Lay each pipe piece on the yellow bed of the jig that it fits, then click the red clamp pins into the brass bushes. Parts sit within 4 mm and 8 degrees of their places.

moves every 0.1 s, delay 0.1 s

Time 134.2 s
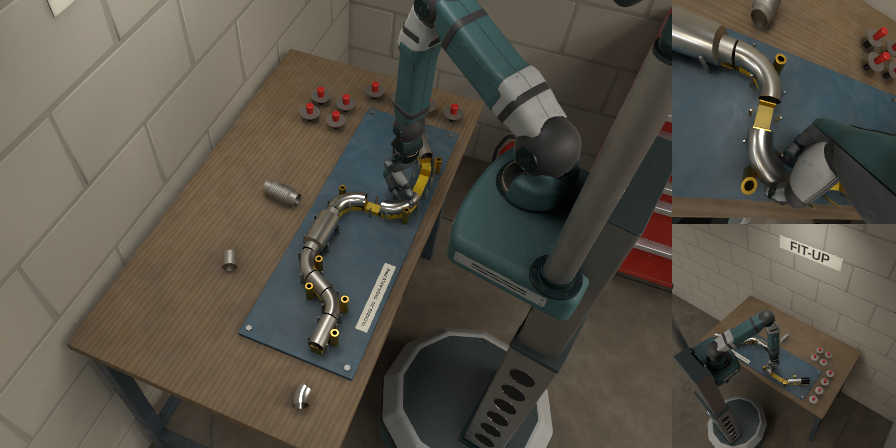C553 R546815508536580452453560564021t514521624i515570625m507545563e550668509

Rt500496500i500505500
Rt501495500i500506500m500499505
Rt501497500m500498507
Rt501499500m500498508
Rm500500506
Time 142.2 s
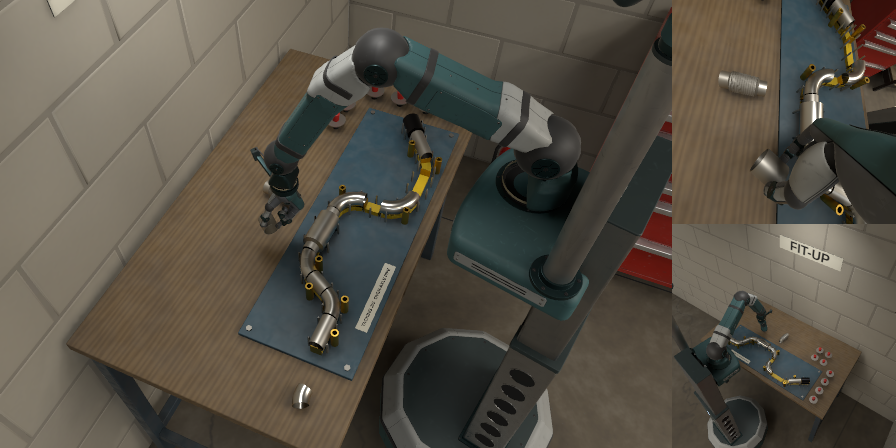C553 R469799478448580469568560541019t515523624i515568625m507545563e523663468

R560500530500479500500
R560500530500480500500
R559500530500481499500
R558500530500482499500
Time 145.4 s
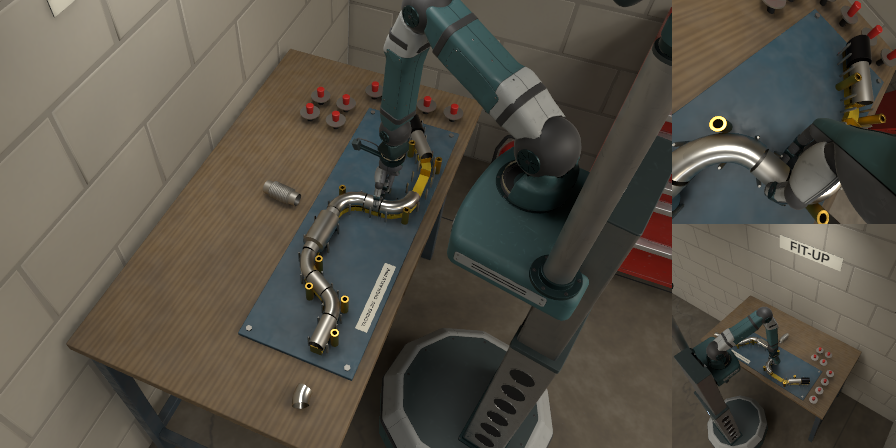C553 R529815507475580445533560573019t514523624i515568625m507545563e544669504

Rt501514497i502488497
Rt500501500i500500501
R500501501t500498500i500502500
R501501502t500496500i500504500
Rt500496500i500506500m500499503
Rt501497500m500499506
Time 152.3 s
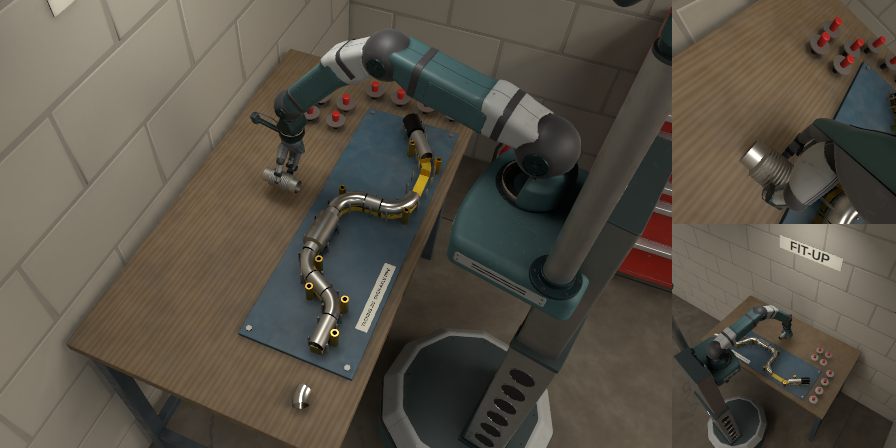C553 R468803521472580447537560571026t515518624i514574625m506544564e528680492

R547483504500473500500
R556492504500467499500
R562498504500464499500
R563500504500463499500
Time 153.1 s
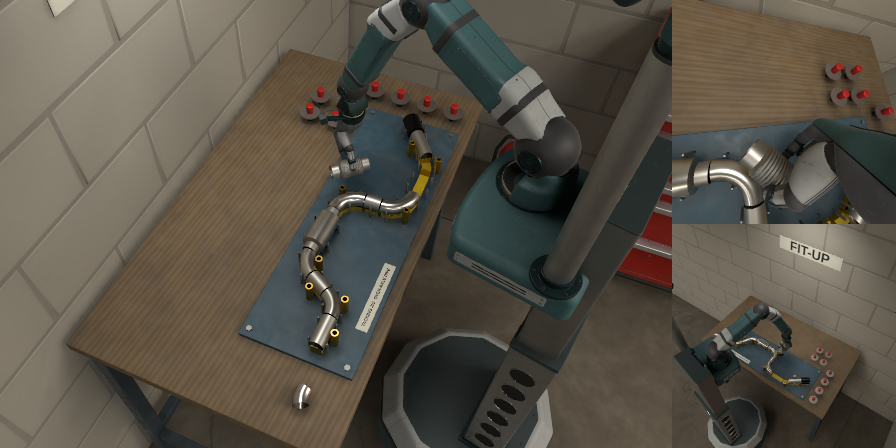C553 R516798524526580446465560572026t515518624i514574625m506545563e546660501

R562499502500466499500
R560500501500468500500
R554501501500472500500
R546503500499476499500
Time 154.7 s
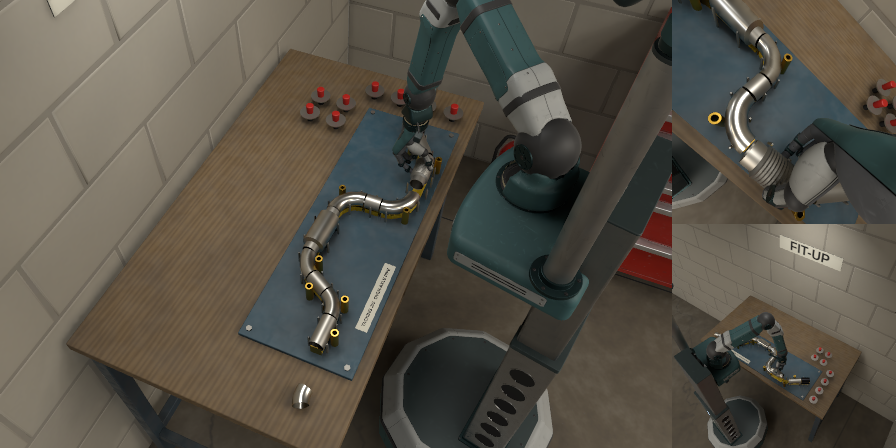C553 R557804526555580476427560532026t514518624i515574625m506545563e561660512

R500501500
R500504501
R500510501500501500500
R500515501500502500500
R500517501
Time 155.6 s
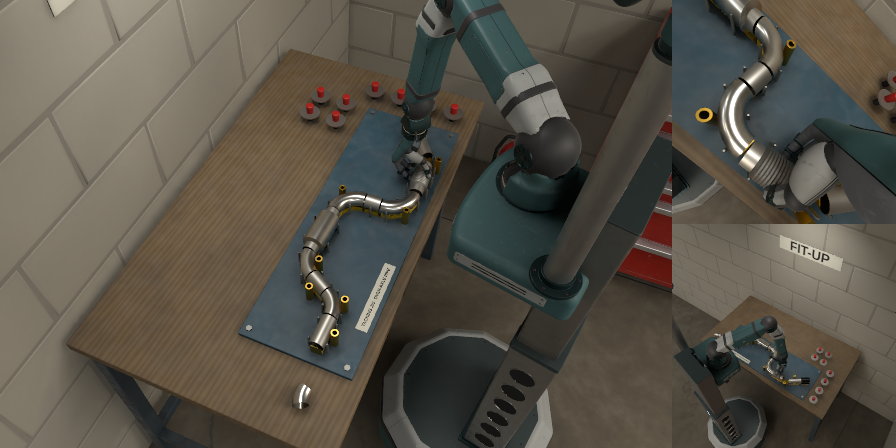C553 R557814526555580475428560534026t516518624i515574625m506545563e560669515

R501505500
hold
hold
hold
R502499500
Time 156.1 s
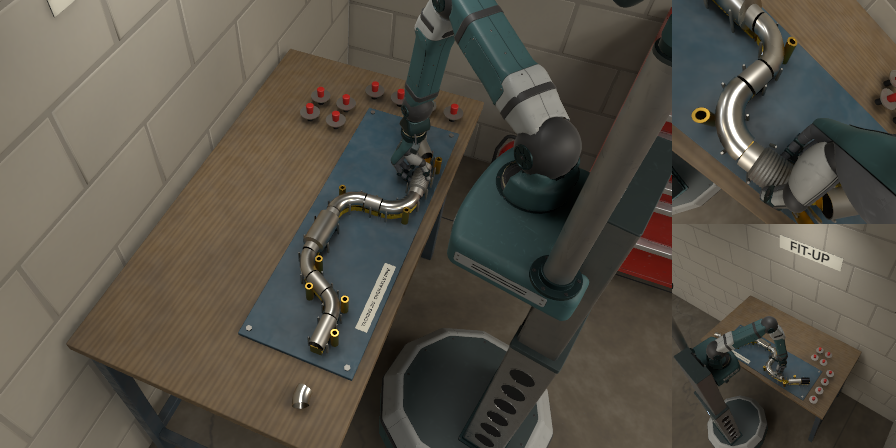C553 R556815526554580475428560534027t517516624i515572625m506545563e559670515

R502496499
R501496498
R500496497500499500500
R499498496
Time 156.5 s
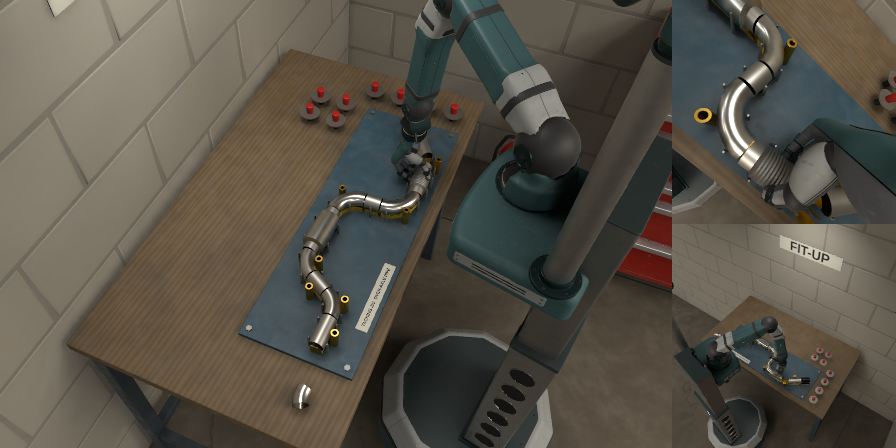C553 R556813526555580475427560534026t515518624i515573625m506545563e559668515

R499499497500499500500
hold
R500500500
R501501500
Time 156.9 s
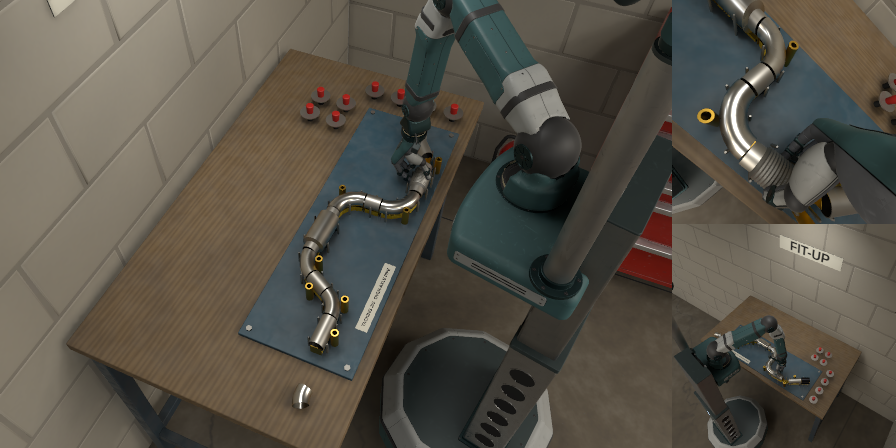C553 R556813525555580476427560533026t514518624i515573625m506545563e559668515

R501502501
R500504500
R500505500
R501504500500501500500
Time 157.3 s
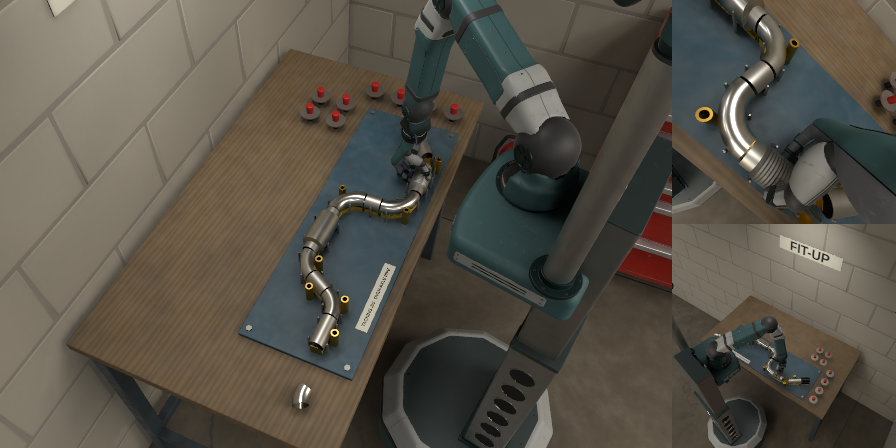C553 R556815526555580476427560533026t514518624i515573625m506545563e559669515

R501503500
hold
hold
R500501500t502521496i502481495
Rt501507499i501493499
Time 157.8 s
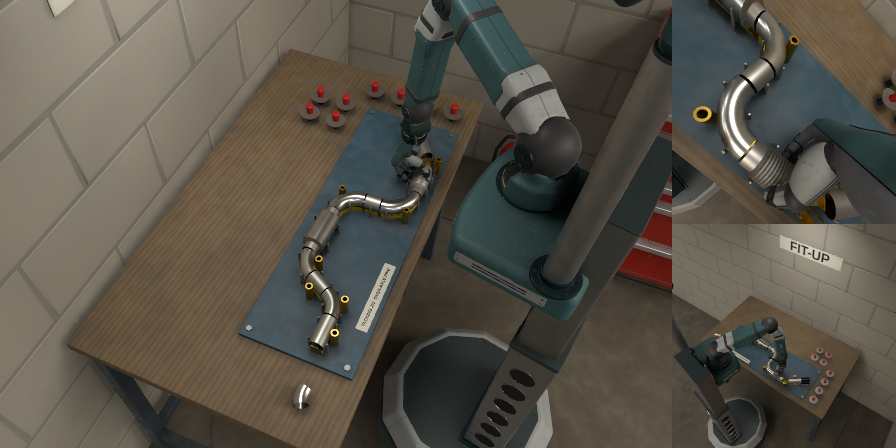C553 R557816526554580475427560534027t514517624i515573625m506545563e559670516

R499501500t500499500i500501500
R498501501500499500500t500497500i500503500
Rt500496500i500505500
Rt501496500i500507500m500499505
Ri500505500m500498507
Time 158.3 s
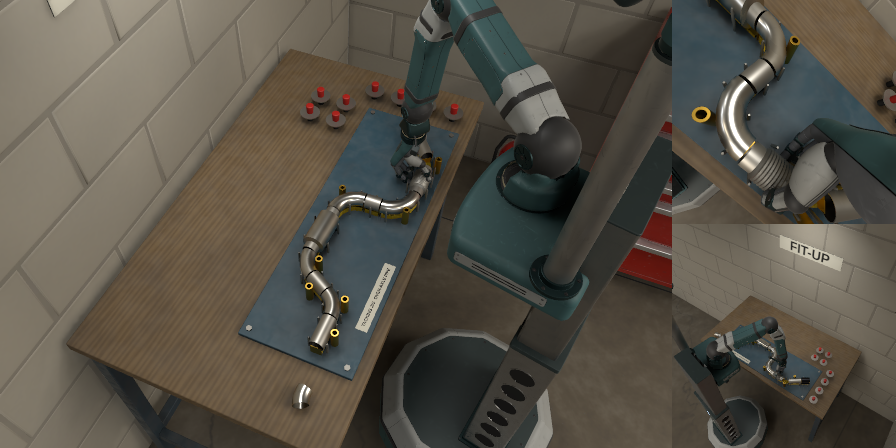C553 R556816526555580475427560533032t514513624i515576625m506545563e559670516

Rt502499500i500502500m500498508
R500499500t501501500m500500506
R500496500m500501504
R500491500
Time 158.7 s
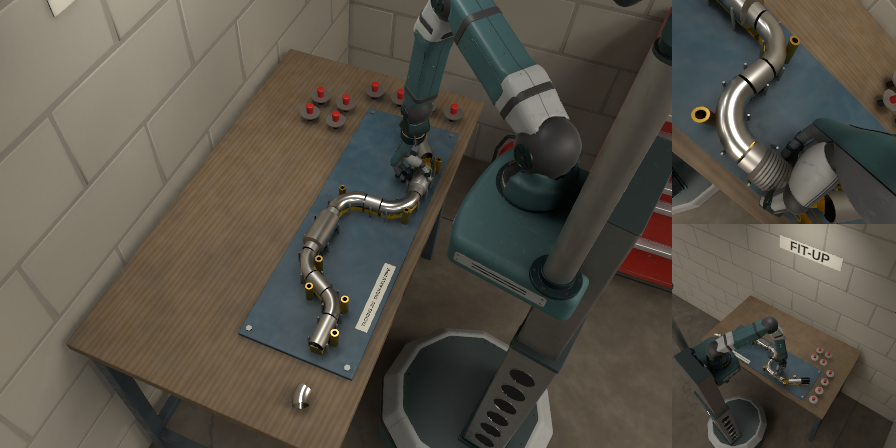C553 R556816526555580475427560533035t515512624i515581625m506543572e559670515

R500479500t500501500
R500468498m500500501
R498465494500497500500
R495469487500492500500
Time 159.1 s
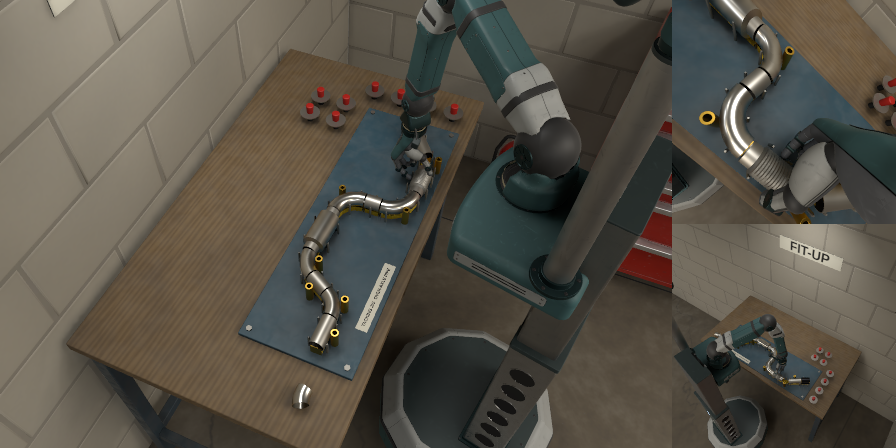C553 R556806525555580476427560533035t515512624i515581625m506543574e561660511

R488480475499483499500
R483490463499475499500
R478498451500468500500
R476500445500463500500
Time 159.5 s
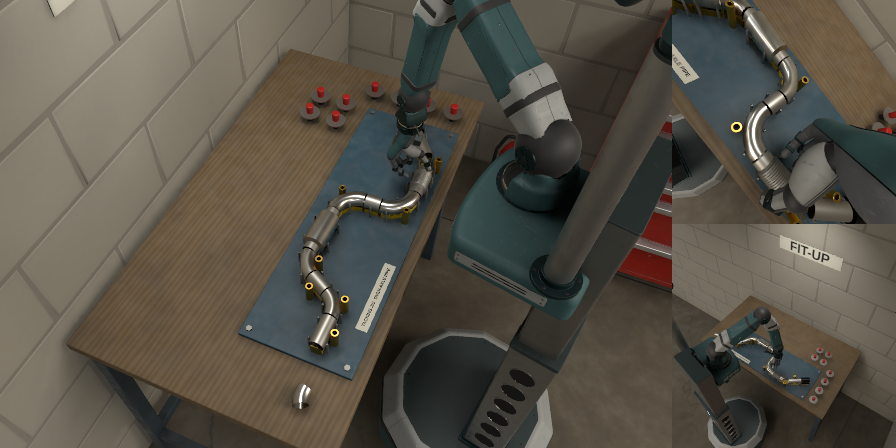C553 R552799517559580488422560516035t515513624i515581625m506543574e556654504

R475500443500459500500
R476500443500458500500
R478500444500458500500
R479500445500458499500
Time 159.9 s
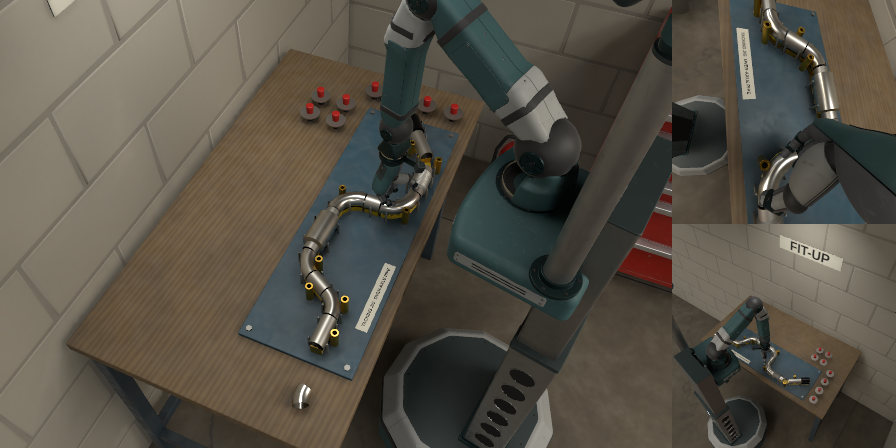C553 R541799492554580526427560466035t515513624i515581625m506543574e538652484

R479500446500458499500
R478501447500458500500
R479501447500458500500
R480501446500457500500
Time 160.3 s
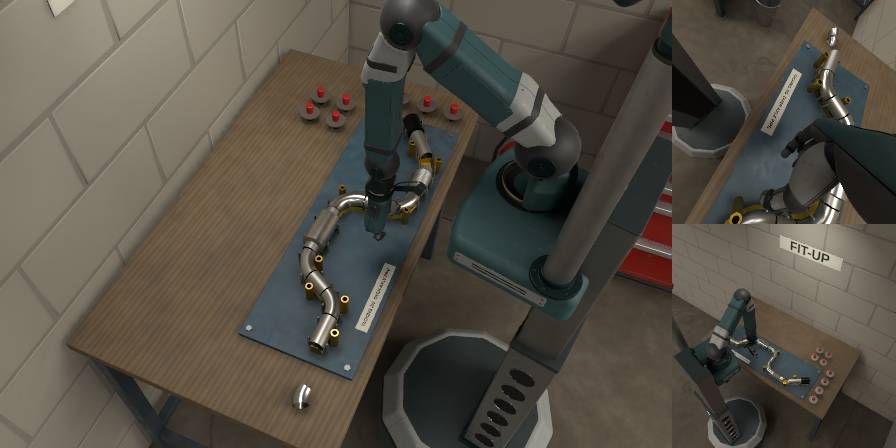C553 R531799471530580552460560431035t515513624i515581625m506543574e528651461

R479500446500458500500
R478500445500458500500
R477500444500458500500
R476501443500458501500
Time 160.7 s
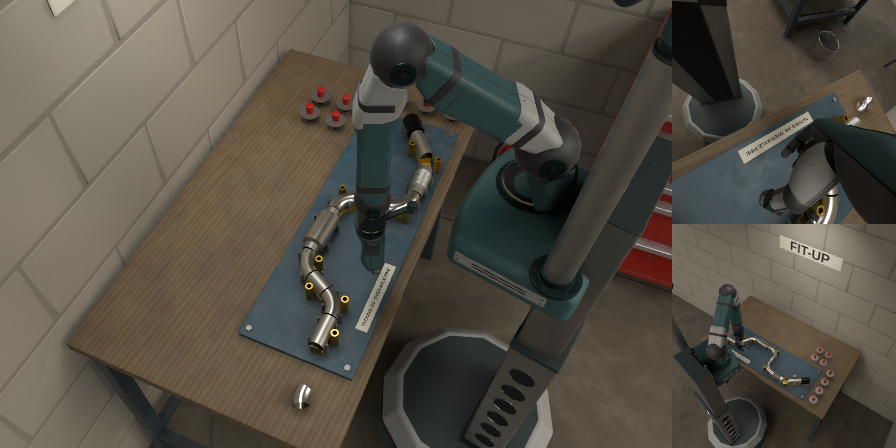C553 R521799449495580560507560420035t515513624i515581625m506543574e526652438

R475500442500459500500
R474500441500460500500
R473500440500462500500
R473501440500463501500
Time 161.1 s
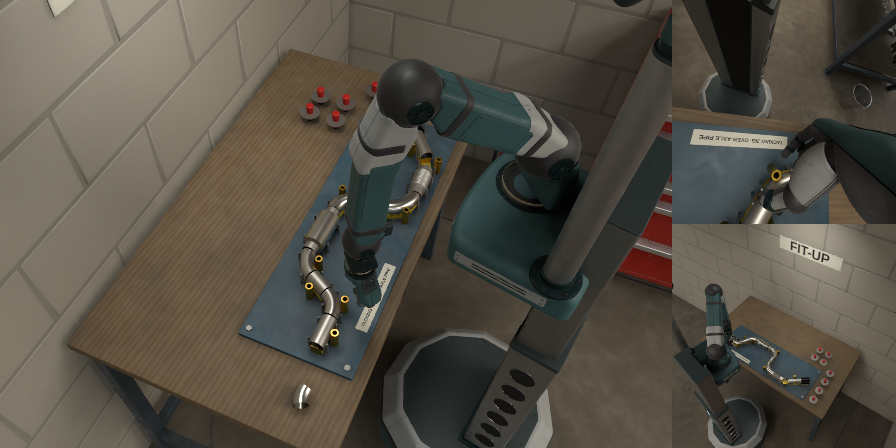C553 R509799424463580547550560437035t515513624i515581625m506543574e529654419

R472500440500464501500
R472500440500466500500
R473500441500468500500
R473500443500470500500
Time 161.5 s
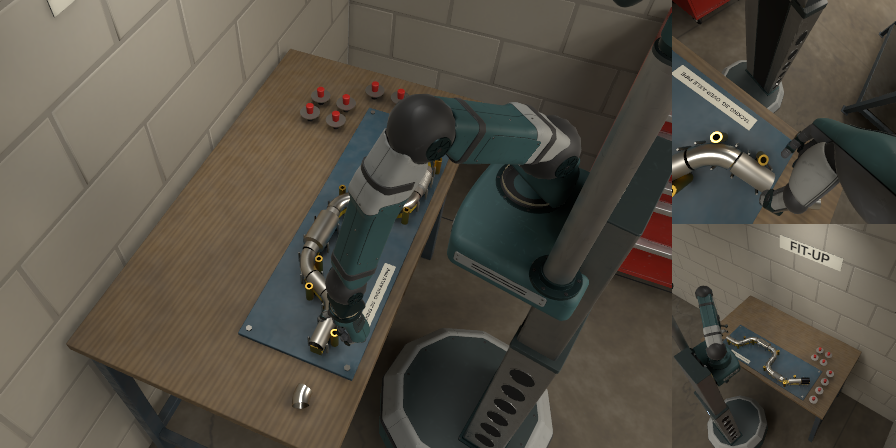C553 R497799398445580524574560469035t515513624i515581625m506543574e532659407

R476501450500474501500
R479504458499478501500
R484510468499484501500
R489515478500489500500
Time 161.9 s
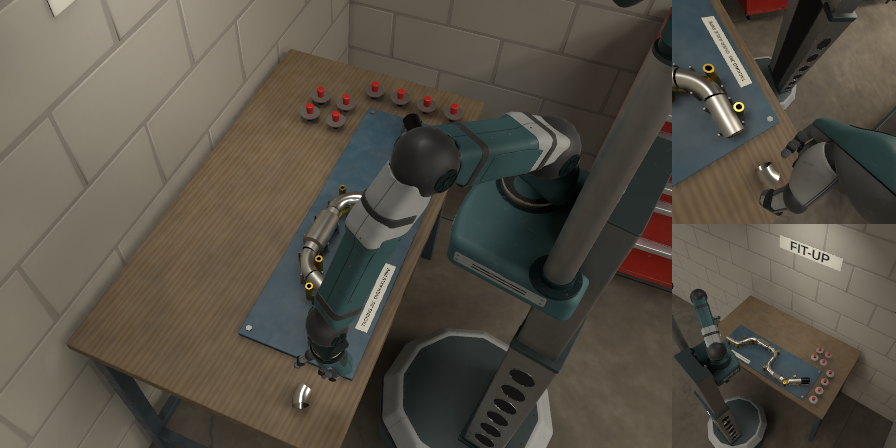C553 R487800378440580503580560497035t515513624i515581625m506543574e533666399

R494518488500494500500
R497517495
R500512499
R501507500
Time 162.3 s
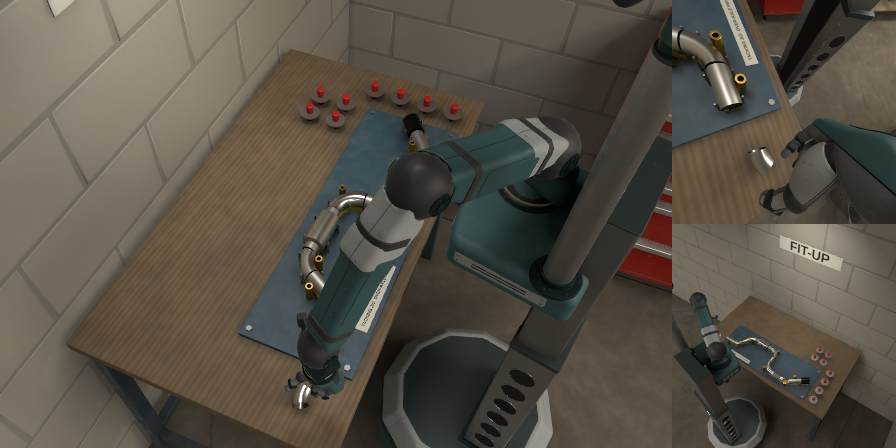C553 R485806373440580498580560503035t515513624i515581625m506543574e531672397

hold
hold
hold
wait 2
R502502501t500503500i500497500
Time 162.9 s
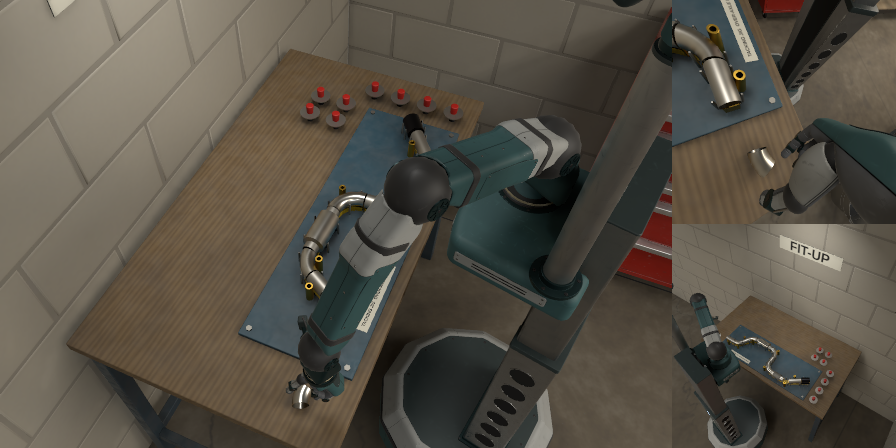C553 R485808373440580498580560502035t515513624i515581625m506543574e531674397

R503506501t501512499i501489499m500500498
R501512501t500505500i500495500m500501500
R498517500500501500500t501514498i501486498m500500498
R497520500t499496500i499504500m500500501
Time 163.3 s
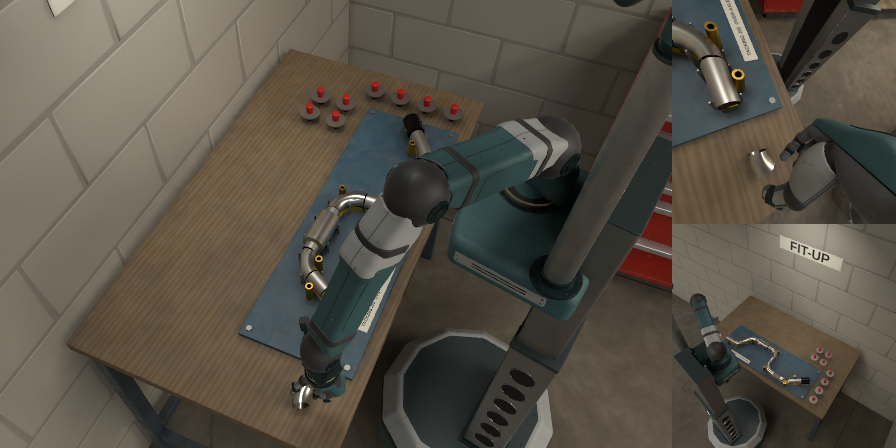C553 R486811373440580498580560502024t516520624i516573625m506544573e530677396

R498521500
R498518500t499492501
R497514500
R498509501500501500500
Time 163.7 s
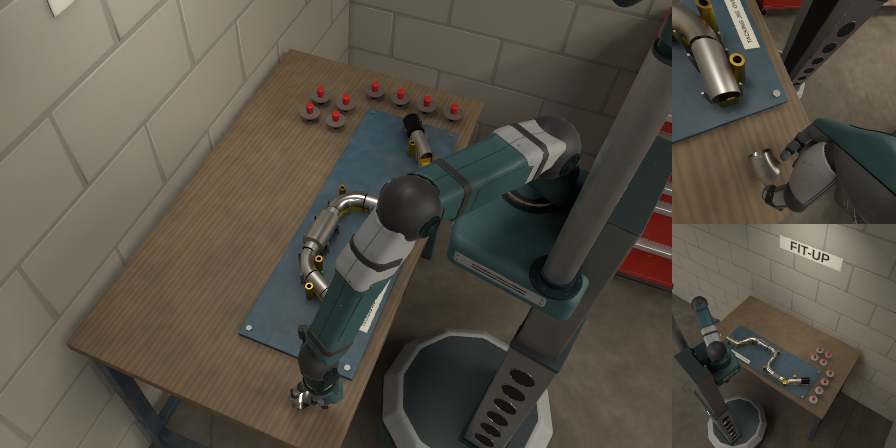C553 R485819373440580499580560502028t515517624i515576625m506544574e529683395

R498505500
hold
hold
Ri500502501
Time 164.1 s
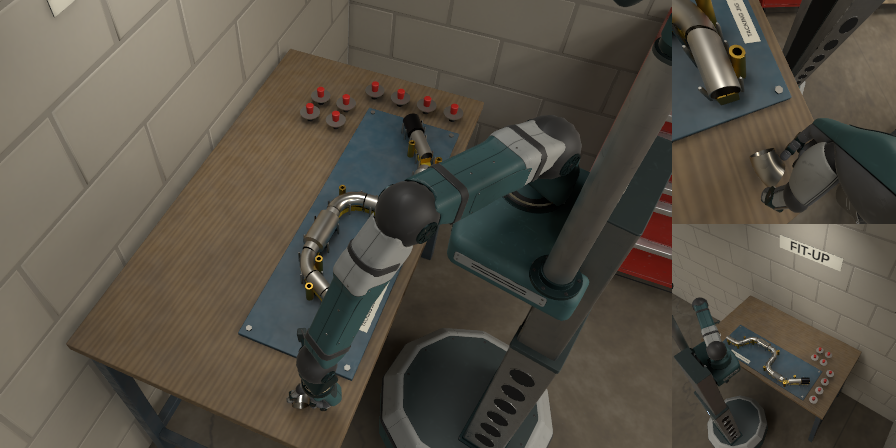C553 R484821373440580499580560501029t515516624i515576625m506544574e528686395

hold
Rt500506500i500496501
R500502500i500495500
R499503500i500494500
R500503500t500504500i500494500
R500502501t500504500i500495500
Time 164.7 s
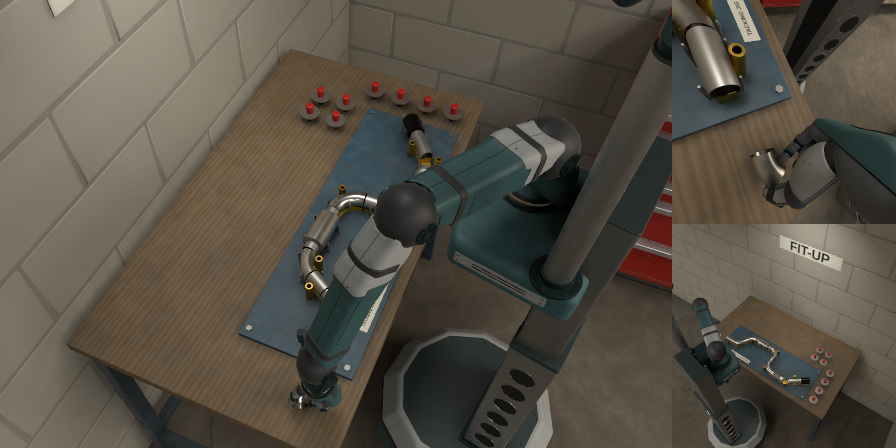C553 R484822373440580499580560501021t515521624i515570626m506544574e528686395

Rt501509498i501492498m500500499
Rt502519496i502484495m500500497
Rt503527492i504476491
R500501500m500500497
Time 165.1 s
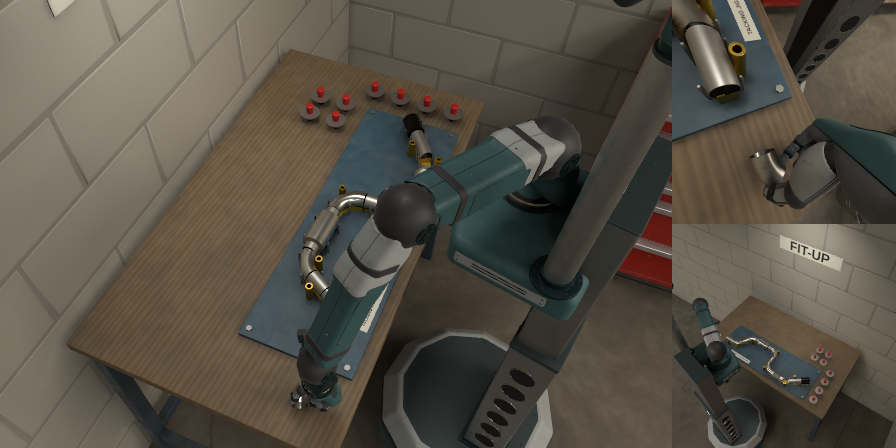C553 R484822373440580499580560501019t515522624i516567625m506544572e528686395

Rt502528492i503476492m500500497
Rm500500497
R500498501t503527492m500500497
R500492500
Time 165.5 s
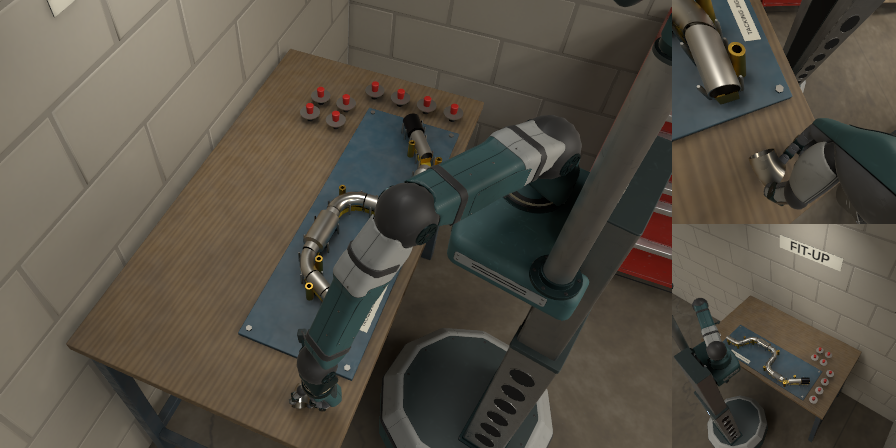C553 R484822373440580499580560501018t514522624i515567625m506544568e528686395

R500480500m500500497
R500468501
R502460505500501500500m500500497
R505458510500503500500
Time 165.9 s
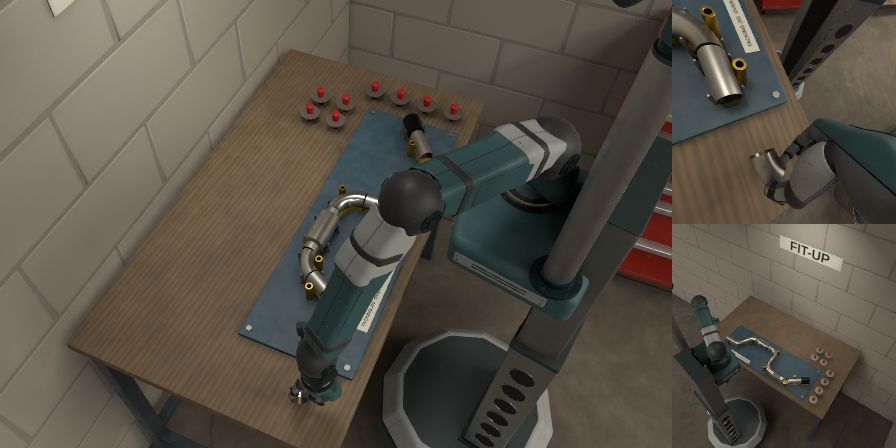C553 R484811373440580499580560501018t515523624i515568625m506544565e530676397

R510464520500507500500
R515473532500511500500m500501498
R521485544500515500500
R524494553500518499500
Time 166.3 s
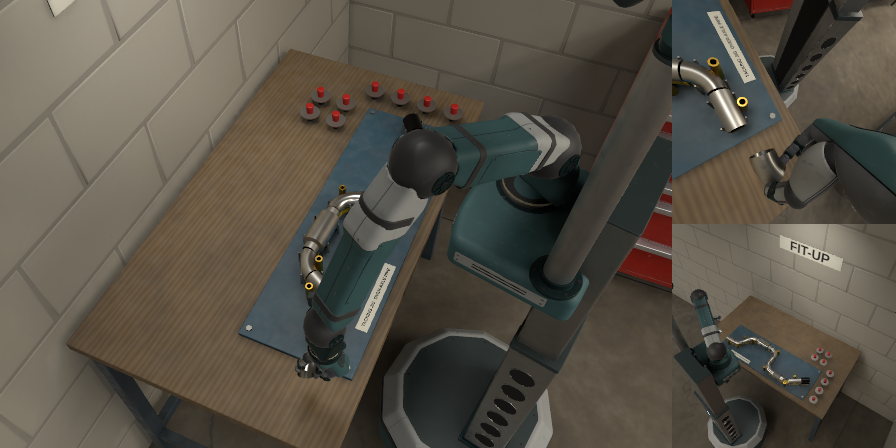C553 R490799386440579508579561489018t515523624i515568625m506545563e532661404

R527499558500521499500
R527500559500523500500
R528500559500524500500
R528500559500525499500
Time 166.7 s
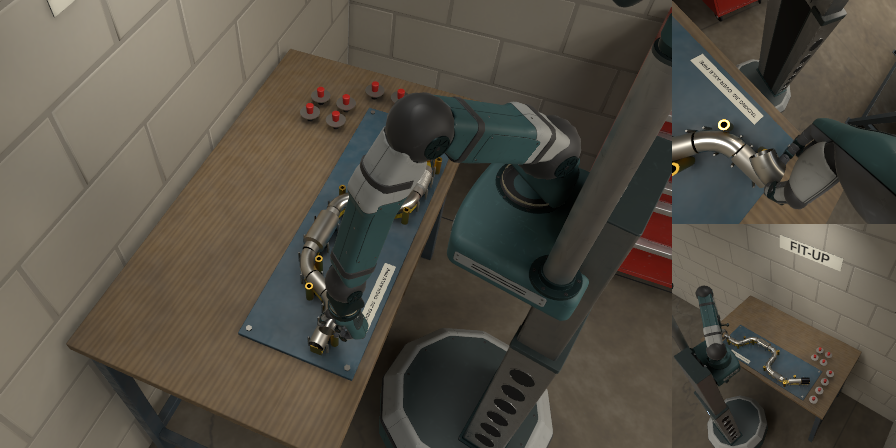C553 R501799411445579526571561465018t515523624i515568625m506545562e531655415

R527500559500526499500
R526500559500527500500
R526500560500530500500
R526500560500531499500
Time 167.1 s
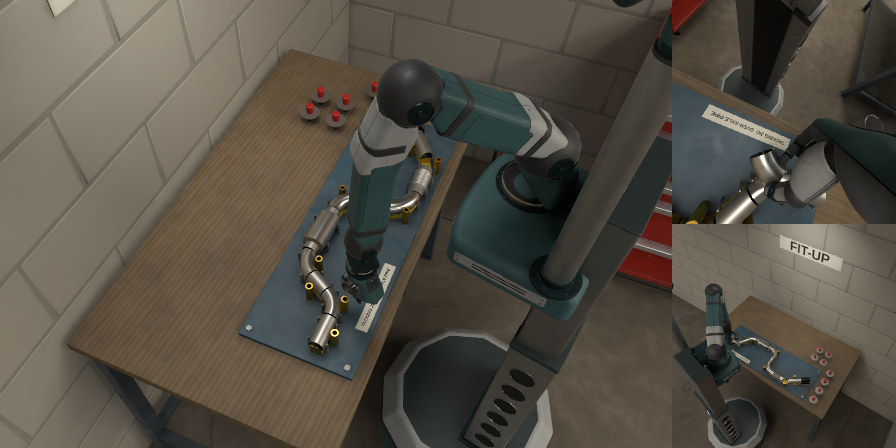C553 R512799433457580543556561443018t515523624i515568625m506545562e528653426

R526499560500533499500
R525499560500535500500
R525500560500537500500
R524500560500538500500
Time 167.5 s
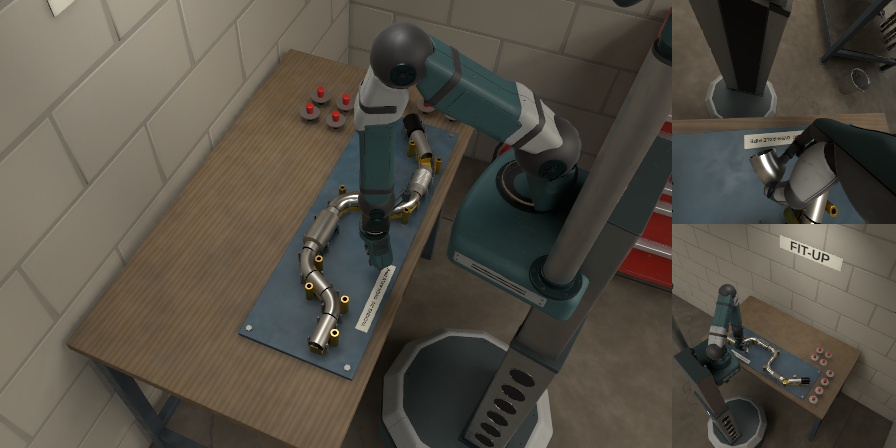C553 R525799462486580559518560422018t515523624i515568625m506545562e527651452

R524500561500538500500
R524500562500539500500
R525500563500540500500
R525499564500539500500
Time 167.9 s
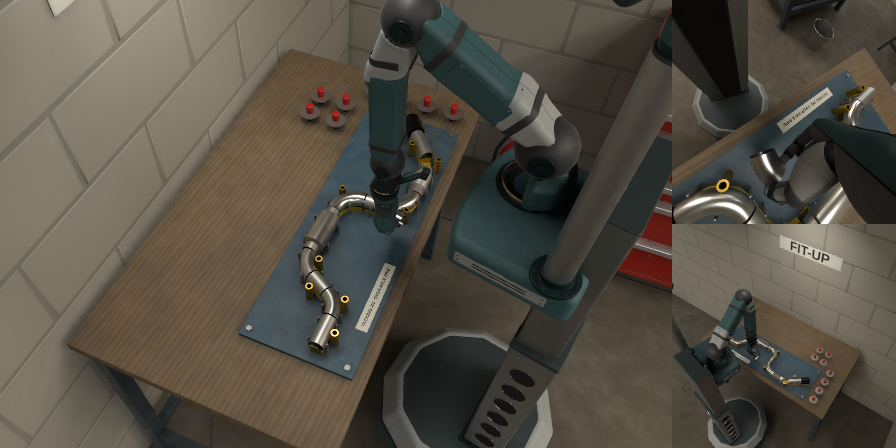C553 R536799487520580557474560425018t515523624i515568625m506545562e534652478

R524499564500538500500
R524500564500537500500
R525500565500536500500t502526492
R525500565500534500500
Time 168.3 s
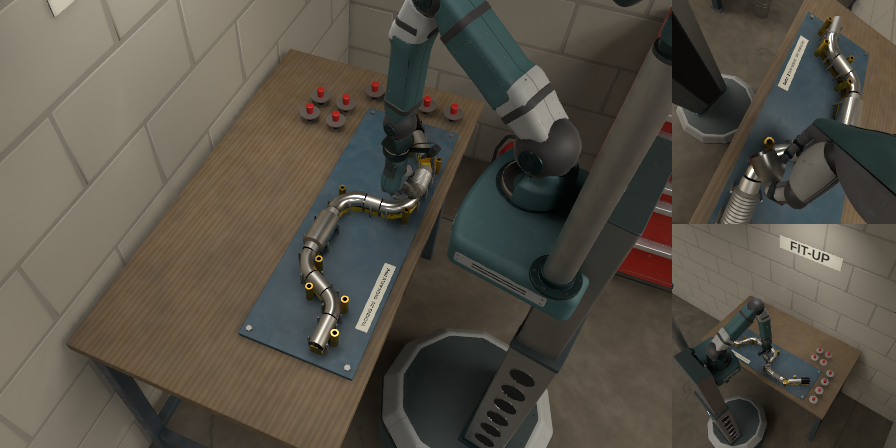C553 R548799512546580538439560449018t515523624i515568625m506545562e549653498

R525499563501531500500
R524500560501528500500
R521501553501524500500
R517503544500519500500
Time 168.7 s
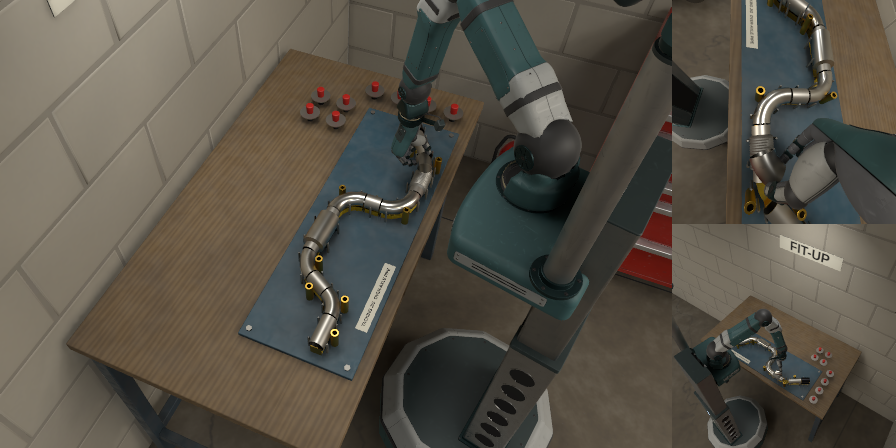C553 R558799533557580519424560475018t514523624i515568625m506545562e560655508

R512506533501513500500
R508510522501509500500
R505511512
R502510505500502500500
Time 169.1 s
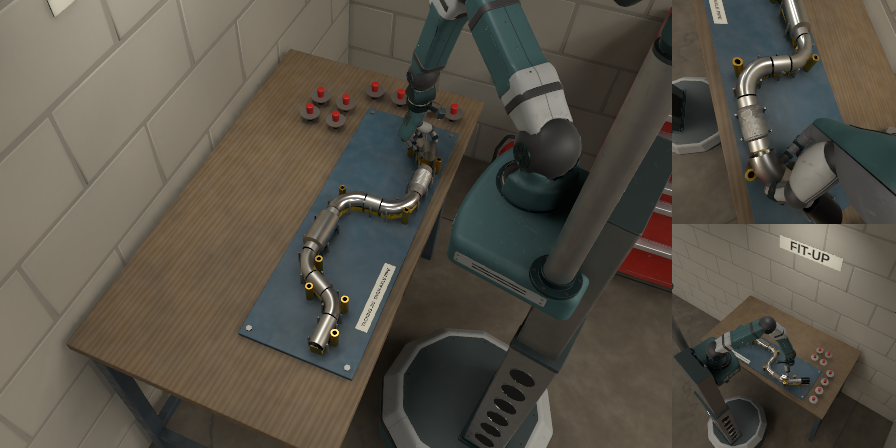C553 R563802545560580508421560489018t514523624i515568625m506545562e567661515

R500508501
R499504501
hold
hold
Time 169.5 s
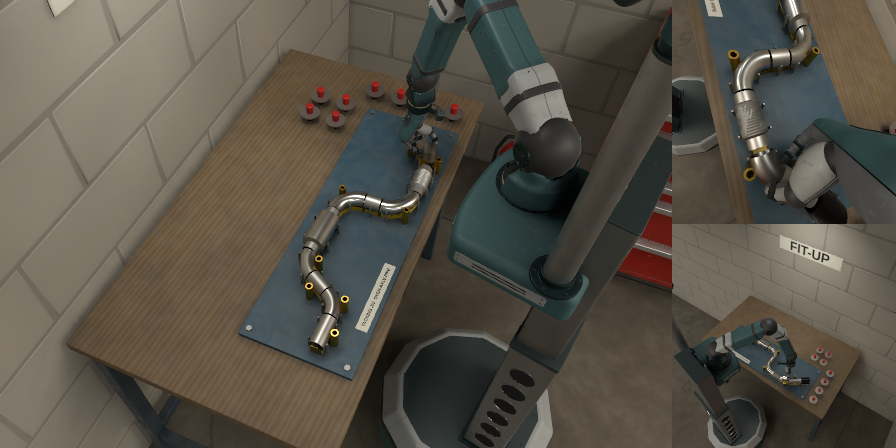C553 R563805546560580508421560489018t514523624i515568625m506545562e567664516

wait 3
R500502499
R500505499500501500500
R500510499500502500500
R501514499500502500500
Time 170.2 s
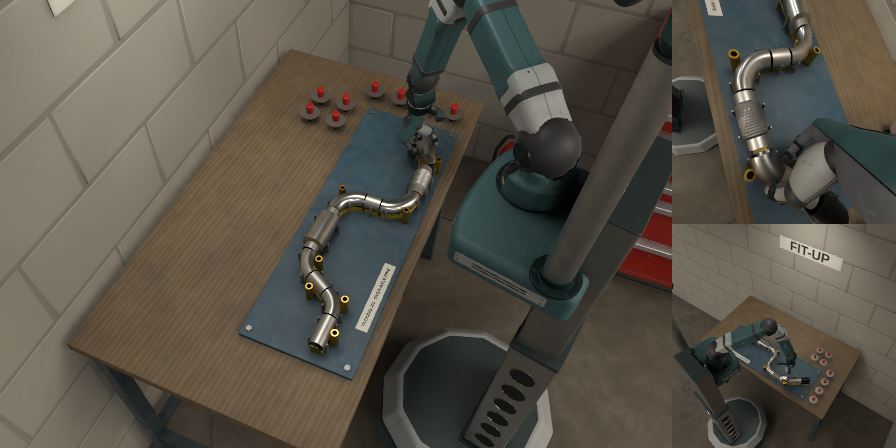C553 R563806546560580507421560490018t514523624i515568625m506545562e566666517

R501516500
R500516500
R499514500
R499511500
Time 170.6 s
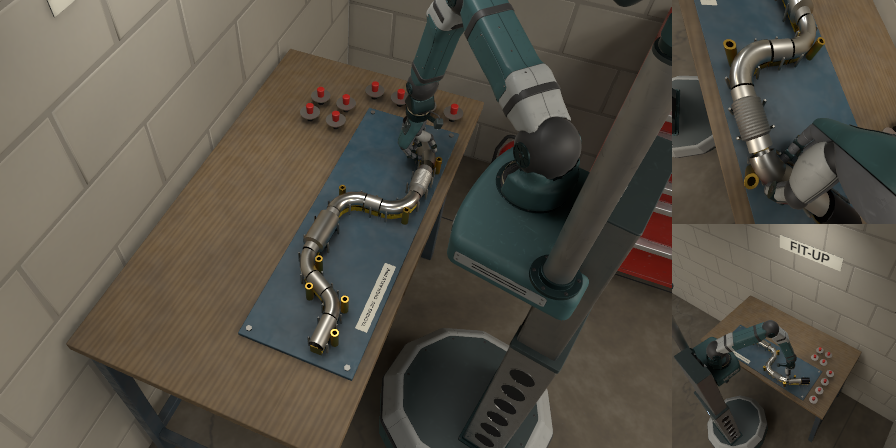C553 R563813545560580506421560491018t514523624i515568625m506545562e566672519

R499507499
R500504499
hold
hold
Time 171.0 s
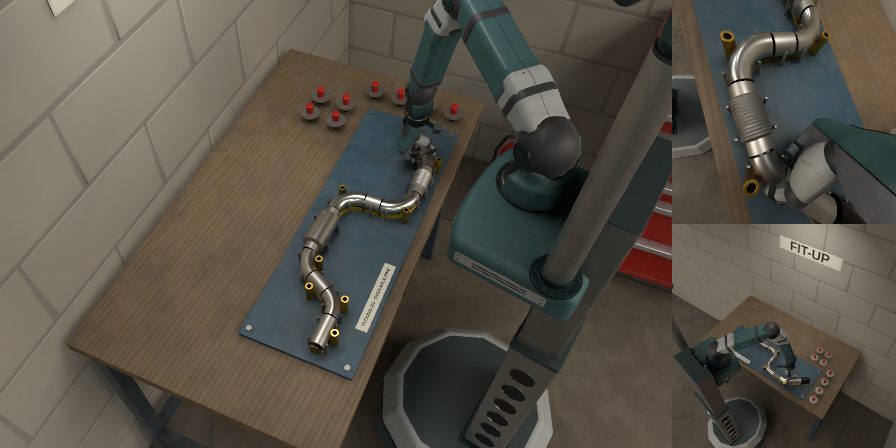C553 R563815545560580507421560491018t514523624i515568625m506545562e565673520

R500501500t501513497i502487496
Rt501500500i500499500
R499501500t500498500i500502500
Rt500497500i500505500
R499500500t500495500i500508500m500499503
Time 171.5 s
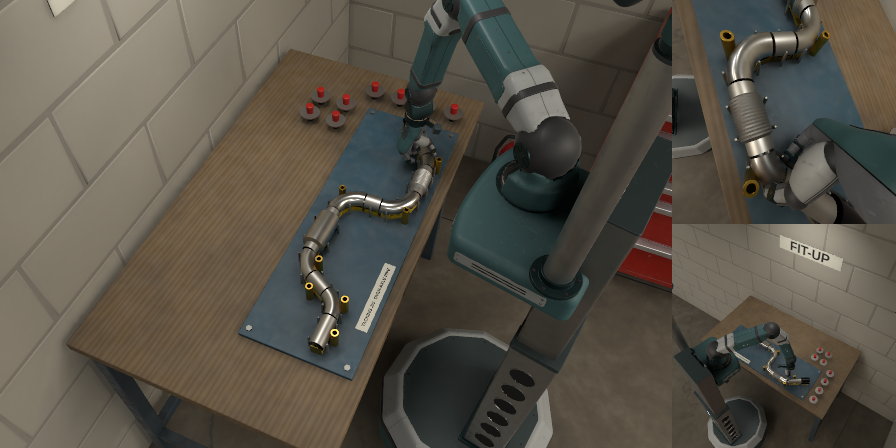C553 R562815545560580507421560491022t514520624i515569625m506545562e565674520

Rt501496500i501508500m500499507
Ri500504500m500499509
Rt501501500m500499507
Ri500499500m500500505
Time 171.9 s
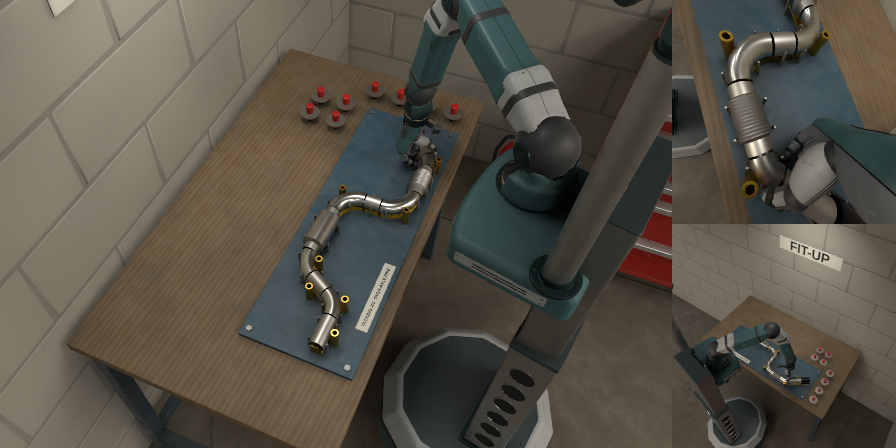C553 R562815545560580507421560491029t515516624i515577625m506543570e565674520

R500497500
R500492499t500501500m500501502
R500481499
R500471501m500500501
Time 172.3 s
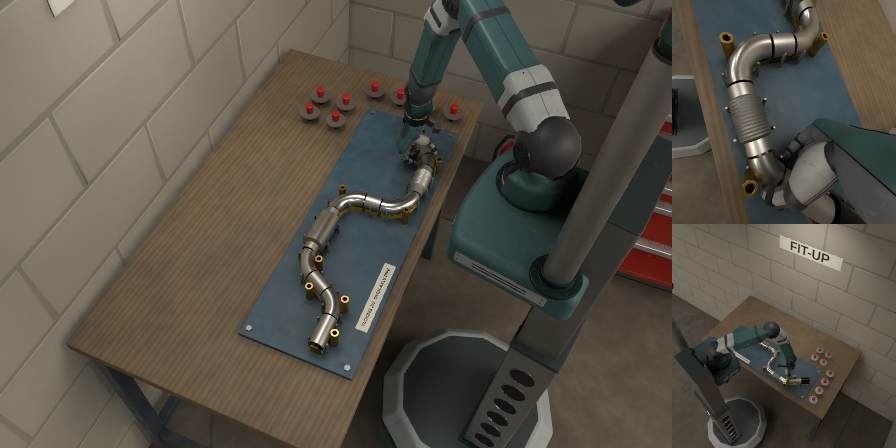C553 R562813545560580507421560491027t515517624i515576625m506544574e565670519

R499463505501502501500
R499461509502506501500
R497468520505512502500
R496479531507519504500
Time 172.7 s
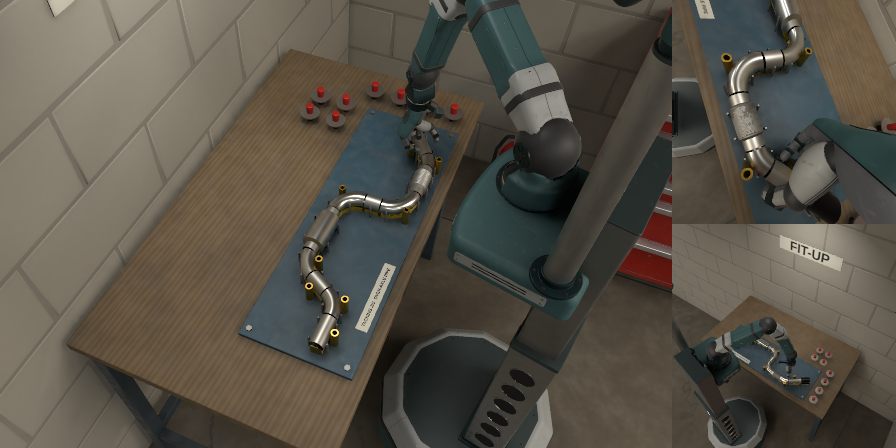C553 R562798548559580505420559497027t515518624i515576625m506544574e568659514

R494489544509526506500
R493495553511531508500
R492499558512534510500
R492500560513535512500
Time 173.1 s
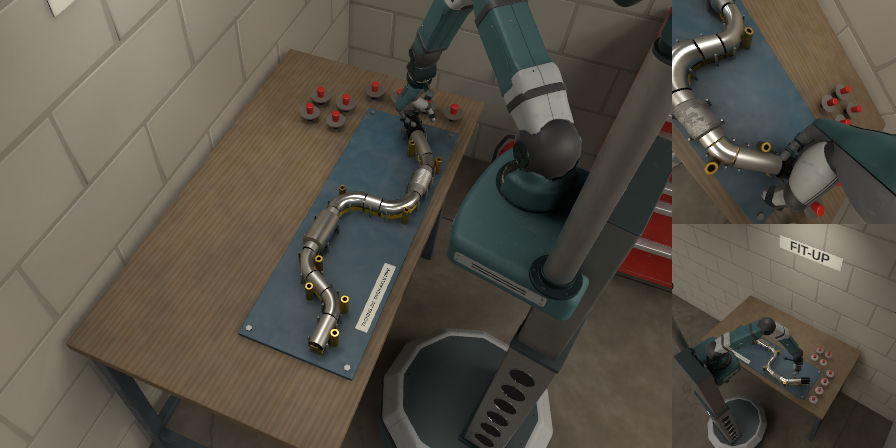C553 R559794566552585495421550536027t515518624i515576625m506543574e572662517

R492499561513534514500
R493499560513533515500
R493500558513532516500
R494501555512530517500
